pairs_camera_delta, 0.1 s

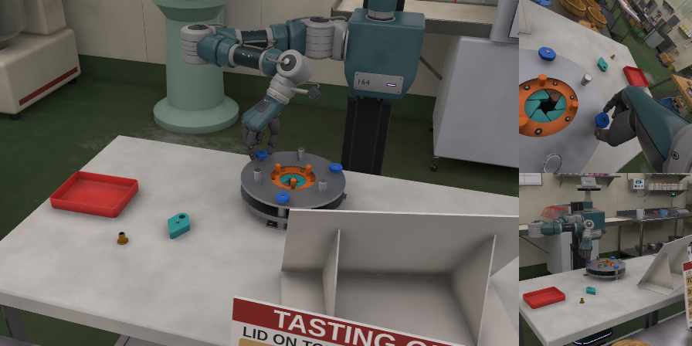R 4 -51 1276, -2 85 53, -82 29 -49, 20, tips 15 22 125, 15 71 125, 6 43 74, -10 40 66, -21 39 59. Base. Camera 718, 2 -85 -52

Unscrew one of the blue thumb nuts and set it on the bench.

position x=+1 y=+0 z=+1 rotation rx=+0.1 ry=+0.0 rz=+0.0 grip=-1 thumb thumb_x=+0 thumb_y=+1 thumb_z=+0 index index_x=+0 index_y=+1 index_z=+0 middle middle_x=+0 middle_y=+0 middle_z=+0 ring ring_x=+0 ring_y=+0 ring_z=+0 little little_x=+0 little_y=+0 little_z=+0
